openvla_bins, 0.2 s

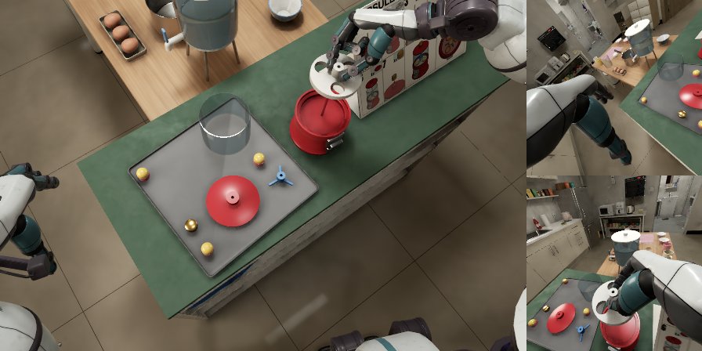R 162 -227 815, -50 64 58, -63 -73 27, 6, tips 22 41 153, 24 77 154, 9 56 79. L -356 77 639, -3 36 93, 21 92 -34, 119, tips 21 14 152, 30 -130 154, 6 -130 154. Camera 962, 3 -36 -93

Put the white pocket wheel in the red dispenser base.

128 129 131 128 128 128 0 128 128 128 128 128 128 128 128 128 128 128 128 128 128 128 255 128 128 128 128 128 128 128 128 128
